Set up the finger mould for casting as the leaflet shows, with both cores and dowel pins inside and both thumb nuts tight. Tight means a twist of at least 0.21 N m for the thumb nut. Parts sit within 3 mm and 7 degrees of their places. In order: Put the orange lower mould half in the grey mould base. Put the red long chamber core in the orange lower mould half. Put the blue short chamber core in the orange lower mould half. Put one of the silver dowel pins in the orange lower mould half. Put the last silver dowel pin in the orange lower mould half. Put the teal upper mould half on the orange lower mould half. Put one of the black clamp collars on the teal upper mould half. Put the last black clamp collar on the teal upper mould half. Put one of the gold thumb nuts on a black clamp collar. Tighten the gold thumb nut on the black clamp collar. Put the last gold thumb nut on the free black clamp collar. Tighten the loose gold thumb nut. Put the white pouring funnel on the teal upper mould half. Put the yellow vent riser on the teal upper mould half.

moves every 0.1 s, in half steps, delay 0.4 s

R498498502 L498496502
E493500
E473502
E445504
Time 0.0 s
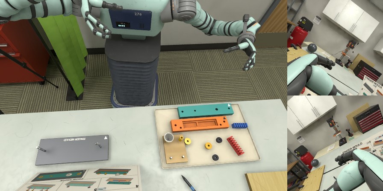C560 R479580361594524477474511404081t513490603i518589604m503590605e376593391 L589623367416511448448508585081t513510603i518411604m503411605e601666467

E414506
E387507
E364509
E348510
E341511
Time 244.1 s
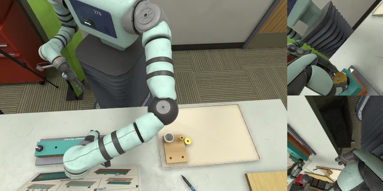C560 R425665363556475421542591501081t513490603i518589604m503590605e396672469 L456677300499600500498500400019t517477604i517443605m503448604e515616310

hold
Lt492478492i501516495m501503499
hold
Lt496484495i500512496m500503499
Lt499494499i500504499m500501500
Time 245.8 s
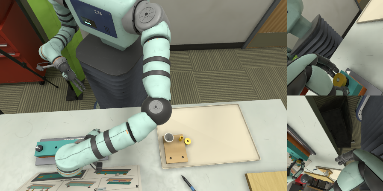C560 R426665363556475421542591501081t513490603i518589604m503590605e396672469 L457677300500600500482500402037t514486605i518436605m504436605e511616310

L501480503
L499470502
L499462502
L499462502
L501466503
L501478503
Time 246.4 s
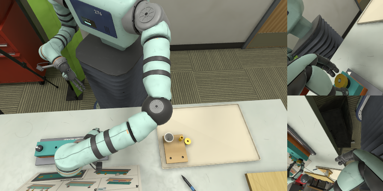C560 R426665363556475421542591501081t513490603i518589604m503590605e396672469 L457675300500600500482500402037t513486605i518436605m504436605e512614309

hold
hold
hold
hold
L499496504e500534506
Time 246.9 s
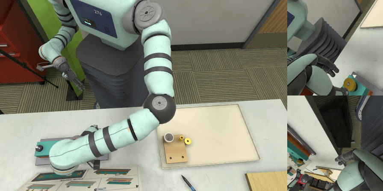C560 R426665363556475421542591501081t513490603i518589604m503590605e396672469 L457667300500600500482500402037t513486605i518436605m503436605e513610309

Le500560513
Le497564516
Le492558518
Le488550517
Le489538515
hold
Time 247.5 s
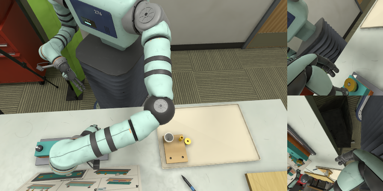C560 R426665363556475421542591501081t513490603i518589604m503590605e396672469 L457667300500600500482500402037t513486605i518436605m503436605e513620311

L500498500
hold
hold
L511490504500488500500t500501500i500498500m500498500
L526484505500476500500t500502500m500497500e542496501
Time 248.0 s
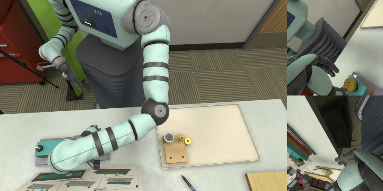C560 R426665363556475421542591501081t513490603i518589604m503590605e396672469 L457667300500600500482500402037t513486605i518436605m503436605e511628314

L547486505500466500500i500498500e568492504
L563488507500456500500e591490512
L571492507499450502500e600492523
L571494507500446500500
L567496508502444501500
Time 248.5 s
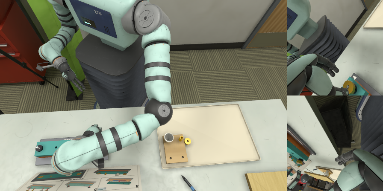C560 R426665363556475421542591501081t513490603i518589604m503590605e396672469 L461666300500600500494500400039t513487605i518435605m503434605e520627314

L561498508502446501500
L557498507502446501500
L553500505500446500500e566508550
L551500507500446500500e562510555
L549500506502446501500
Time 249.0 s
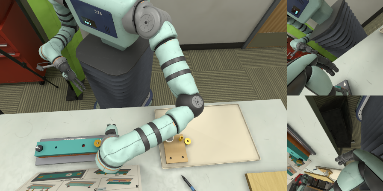C560 R426665363556475421542591501081t513490603i518589604m503590605e396671469 L479665302500600499543500410041t513487605i518434605m503433605e547626323

L547500505500446500500
L544500507500446500500
L542500506500446500500
L542500506500446500500e543496561
L542502506500448500500e538500563
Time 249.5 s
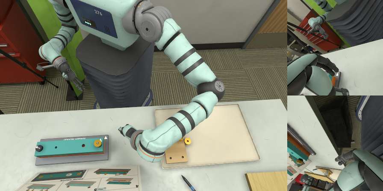C560 R426665363556475421542591501081t513490603i518589604m503590605e396672469 L494665303499600500583500444041t513487605i518434605m503433605e565626339

L542502506502448501500e534500562
L542502506501446498500e529500563
L542502506501446498500
L542502506500446500500
L542502506500446500500
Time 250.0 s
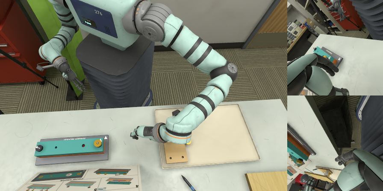C560 R426665363556475421542591501081t513490603i518589604m503590605e396672469 L506666304499600500600501492041t513487605i518434605m503433605e577624356

L544502507500446500500
L544504507500446500500e510508558
L546504507501446498500e508510558
L549504506499446497500
L551506507498446499500
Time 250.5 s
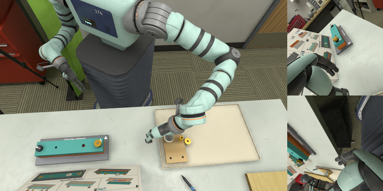C560 R426665363556475421542591501081t513490603i518589604m503590605e396671469 L518667304499600500590501544041t513487605i518434605m503433605e583624373

L552508507500446500500
L557512507501446498500
L561514508501446498500e489524545
L563518509501448498500e483532543
L561524506501452498500
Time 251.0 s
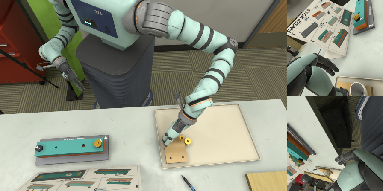C560 R426665363556475421542591501081t513490603i518589604m503590605e396672469 L532670306499600500556501583041t513487605i518434605m503433605e584627388

L551528505500458500500
L539530505500466500500
L522528503501476498500
L508522503501484498500
L499512502
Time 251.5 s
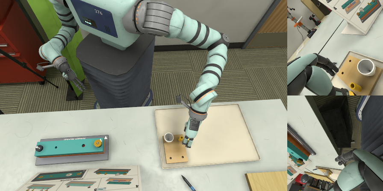C560 R426665363556475421542591501081t513490603i518589604m503590605e396671469 L549676307499600500510500600041t513487605i518434605m503433605e580634399

hold
hold
hold
L499496502
L499498502
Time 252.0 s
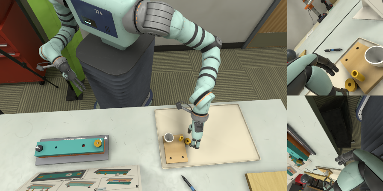C560 R426665363556476421542591501081t513490603i518589604m503590605e396671469 L554682307499600500493500600041t513487605i518434605m503433605e577639400

L498514499
L498528499
L499532502
L499530502
L499526502
L497522501
L499516502
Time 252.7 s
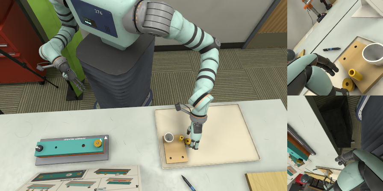C560 R426665363556476421542591501081t513490603i518589604m503590605e396671469 L553687307499600500493500600041t513487605i518434605m503433605e575642401

L499508502
L499502502
hold
hold
Lt500494500i500505500m500505500
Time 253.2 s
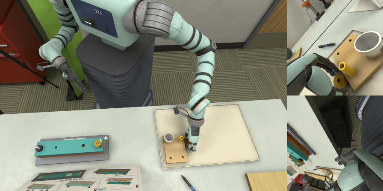C560 R426665363556476421542591501081t513490603i518589604m503590605e396671469 L553694307499600500493500600041t513487605i518434605m503433605e573644401

hold
Li500505500
Lt500495500i500505500m500505500
Lt500495500i500505500m500505500
Li500505500m500505500
Lt500500499i500503500m500505500
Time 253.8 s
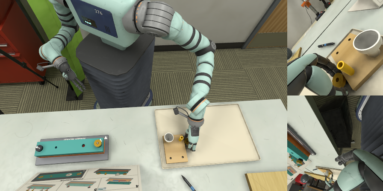C560 R426665363556475421542591501081t513490603i518589604m503590605e396671469 L553694307499600500493500600033t513483605i518438605m504437605e573645401

Lt500501500i500500499m500505500
Lt500495499i500503499m500500499
Lt501489498i500505499m500500499
hold
hold
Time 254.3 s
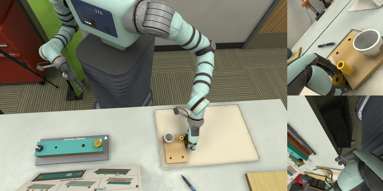C560 R426665363556475421542591501081t513490603i518589604m503590605e396671469 L553694307499600500493500600025t513481605i518443606m503443605e573645401

L500494500t500493499i499506499m500502500
L500488500
L499476502m500503499
L499462502
L497446501
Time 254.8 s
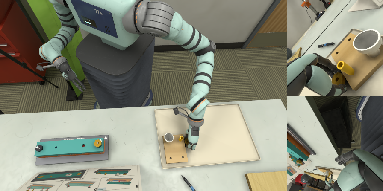C560 R426665363556475421542591501081t513490603i518589604m503590605e396671469 L553694307499600500493500600023t513478604i518443605m503442605e573644401

L497432501t501491497
L499430502t502489497i500506498
L499440502i500507498
L499460502m500503499
L499480502
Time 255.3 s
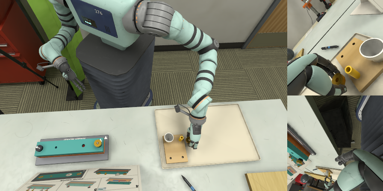C560 R426665363556475421542591501081t513490603i518589604m503590605e396671469 L554685307499600500493500600023t512479605i517444606m503443605e577639400

hold
hold
B500500499
B500500490
B499499473
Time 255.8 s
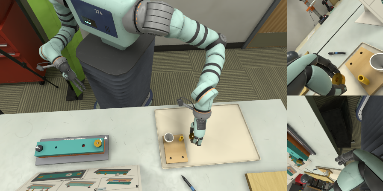C560 R426665363556475421542591501081t513490603i518589604m503590605e396671469 L554674307499600500493500600022t513478604i518443605m503443605e580634399

B498499456
B497499445
L498496501 B497499440
B497499442
B497499452
B498499466
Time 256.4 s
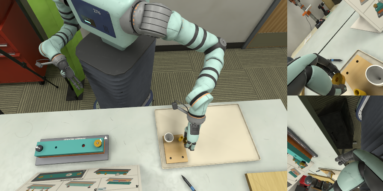C560 R420665368548475416541591497081t513490603i518589604m503590605e402671478 L541674300499600500503500600022t513478604i518443605m503443605e576634386

B500499484
hold
hold
hold
hold
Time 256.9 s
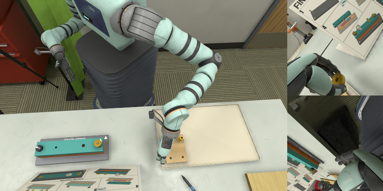C560 R410665378532475409540591490081t513490603i518589604m503590605e410671488 L518674290499600500521500598022t513478604i518443605m503443605e568634371

hold
hold
L490476501t500490498i499508498
L478456503500498500500
L454450506500496500500
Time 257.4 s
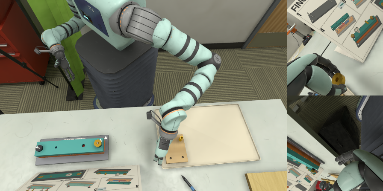C560 R410665378532476409540591490081t513490603i518589604m503590605e410671488 L517674290499600500521500598022t513478604i518443605m503443605e568634371

L428452504500496500500
L410460505500494500500
L400468505500494502500
L396472507500494502500
L394476506500492502500e444480387
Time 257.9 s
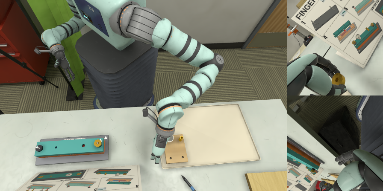C560 R410665378532475409540591490081t513490603i518589604m503590605e410671488 L510666290499600500519500598023t512479604i517444605m503443605e568630362

L394480506500490502500e430482388
L396484507500490502500e417484396
L396486507500490502500e405498407
L393488508500490502500e392518420
L393490508500490504500e383528436
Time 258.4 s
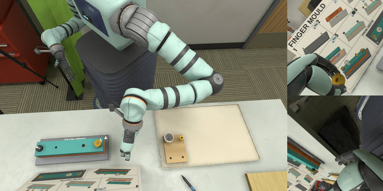C560 R410665378532476409540591490081t513490603i518589604m503590605e410672488 L482659292499600500512500599022t512479604i517444605m503443605e554625332

L393492508500490504500e380532452
L391494508498490502500
L391496508498492502500
L393500510498492504500e387490474
L395504510500492504500e393472476
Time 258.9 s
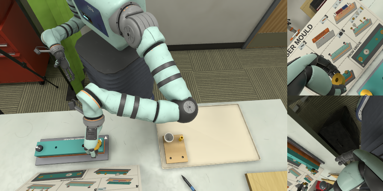C560 R410665378532476409540591490081t513490603i518589604m503590605e410672488 L453658293498600499501501600022t512479604i517444605m503443605e524629312

L395508509500492502500e392484490
L398512507500492502500e393508508
L404516507500494504500
L411522507500496504500
L430530506500496504500
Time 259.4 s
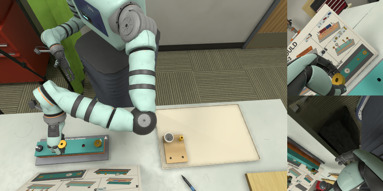C560 R410665378532476409540591490081t513490603i518589604m503590605e410671488 L423659294498600497492503600022t512479604i517444605m503443605e492627305

L450536505e452526530
L474536505498498502500e477526525
L494532504
L502518502
hold
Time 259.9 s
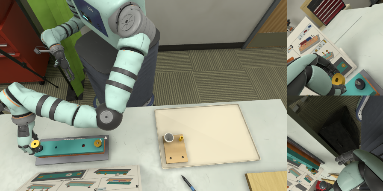C560 R409665378532475409540591490081t513490603i518589604m503590605e410671488 L399666296498600497487503599022t512479604i517444605m503443605e470631312

Lt502490498
hold
hold
L504500500502500502500
L506504498
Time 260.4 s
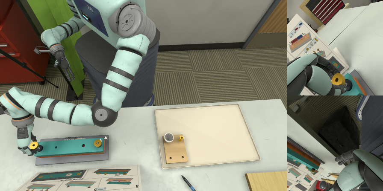C560 R410665378532475409540591490081t513490603i518589604m503590605e410671488 L397672296497600496486504599022t512479604i517444605m503443605e469634314

L504504498502500502500
L502502500
L502500502
L502500502
L502500502
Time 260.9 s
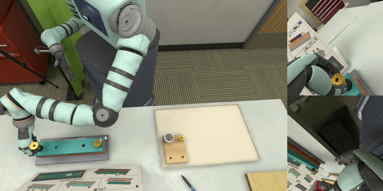C560 R410665378532475409540591490081t513490603i518589604m503590605e410671488 L397673296496600497486502599023t512479605i517444605m503443605e471634314

L502500502
L500500500
hold
L502496502
hold
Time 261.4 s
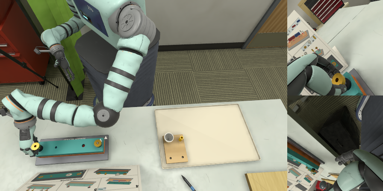C560 R410665378532475409540591490081t513490603i518589604m503590605e410671488 L398674296496600498486502599023t513479605i517444605m503443605e471635314

hold
L502500502
L500502500
L500504500
L502504502
L502502502
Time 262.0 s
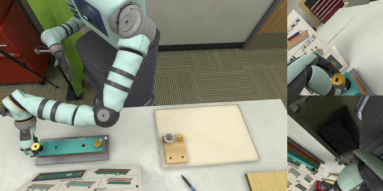C560 R410665378532475409540591490081t513490603i518589604m503590605e410671488 L398675295496600498486502599023t513479605i517444605m503443605e471635314

hold
L502498502
hold
hold
L502496502500546500500t501488497i500509497
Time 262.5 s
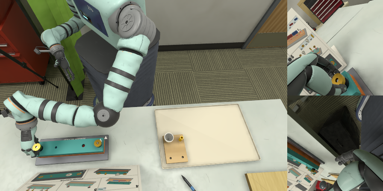C560 R410665378532475409540591490081t513490603i518589604m503590605e410671488 L397676295496600498486502599022t513478605i517444605m503443605e471635315

L502498504500592500500t501484496i500512496m501504499
L506498504500608500500t501484495
L506496502500610502500t501483495i499513496m501506499
L504498502502612502500i499513496e571458474
L506498504502612500500t500484496
L506498502502608502500m500506498
L506498500502604502500
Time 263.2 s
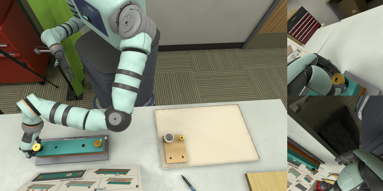C560 R410665378532475409540591490081t513490603i518589604m503590605e410671488 L398676296496600500549502587021t513477604i518444605m504443605e488630307

L506498498500604502500
L504498498500608502500
L504496498502610502500
L504496498502606502500t501488496i499511496m500506498
L502496500502570502500t500496499i500504499m500502499
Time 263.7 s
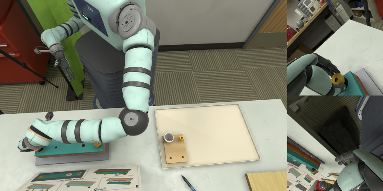C560 R410665378532475409540591490081t513490603i518589604m503590605e410671488 L398676296499600504600501503021t513476605i518444605m503442606e493621304

L502496502500526500500t500501500i500499500m500499500
hold
Lt500501500i500498500m500498500
Lt500502500i500498500m500498500
Lt500506500i500495500m500495500
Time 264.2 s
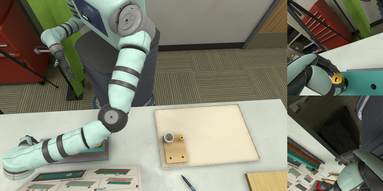C560 R409665378532475409540591490081t513490603i518589604m503590605e410671488 L399676296500600505570503429022t513477605i518443605m503442605e477624307

Lt500507500i500495500m500494500
Li500497500m500497500
hold
Lm500502500
L498496502496500502500
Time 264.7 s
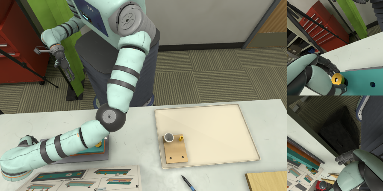C560 R410665378532475409540591490081t513490603i518589604m503590605e410671488 L399676296501600504570502428030t513481605i518439605m503437606e477623307

L496496502492494504500
L498496502494458502500
L502496500498416498500
L502496500498396498500
L502496502500390500500
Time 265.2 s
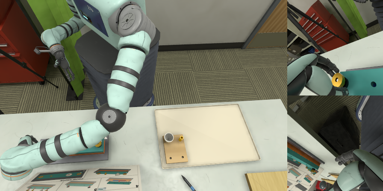C560 R410665378532475409540591490081t513490603i518589604m503590605e410671488 L398676295500600501571501430036t513485605i518436605m503437606e478624306

L500496504500392502500
L500496506500396502500
L498496504500394502500
L498496500498392502500
L498494500496390502500
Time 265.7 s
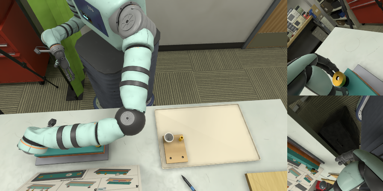C560 R410665378532475409540591490081t513490603i518589604m503590605e410671488 L399676295502600501599498514036t513485605i518436605m503437606e493619303

L500494500498388500500
L500496500498388498500
L500496502498392498500t500498500i500502500m500503500
L500496504496428498500t500494500i500505500m500506500
L500496502496472498500i500505500
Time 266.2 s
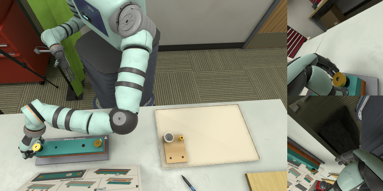C560 R410665378532475409540591490081t513490603i518589604m503590605e410671488 L398676295499600502539499592036t513485605i518436605m503437606e482625306

Lt500495500i500505500m500504500
Lt500497499i500502499m500502499
Lt500492498i500505499m500503499
Lt500491498
hold
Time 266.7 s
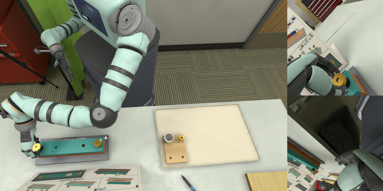C560 R409665378532475409540591490081t513490603i518589604m503590605e410671488 L398676295499600500486500599026t513481605i518441605m503442606e470629311

L502496502500502500500t500490498i499505499
L502496502500538500500m501502499
L502498500500582500500t500490498i499507499m501504499e563486473
L504498500500604500500t500490498
L504496500500610500500
L504498500502610502500t499491498i500506498
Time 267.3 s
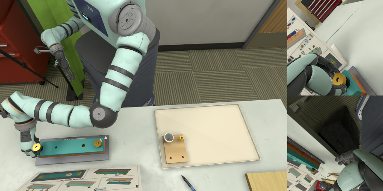C560 R409665378532475409540591490081t513490603i518589604m503590605e410671488 L398676295500600500498500600023t513479604i518443605m503444605e472629310

L502498500502612502500t498494499i500504499m500503499
L504498502500610502500t498496499i500503499m500502499
L504498500500606502500t498498499i500502499
L502498498502604502500
L502496498502604502500t498497499i500504499m500504499
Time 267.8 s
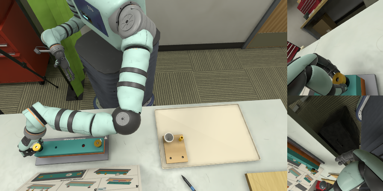C560 R410665378532475409540591490081t513490603i518589604m503590605e410671488 L398676296501600501584499554022t514478604i518443605m504444605e491622304

L502496500502606502500t499493499i500507499m500505499
L500496502502608502500t499488497i499509498m500506498
L500494504502580502500t500495499i500505499m500502499
L502494504500536502500t501501500i500499500m500499500
L502494502t501502500i500498500m500498500
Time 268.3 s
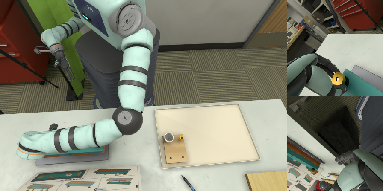C560 R410665378532475409540591490081t513490603i518589604m503590605e410671488 L398677295501600500591499458024t513479604i518442605m503443605e487621304

Lt500502500i500497500m500497500
Lt500502500i500497500m500497500
Lt500503500i500496500m500496500
L500498502t500503500i500498500m500496500
Lt500503500
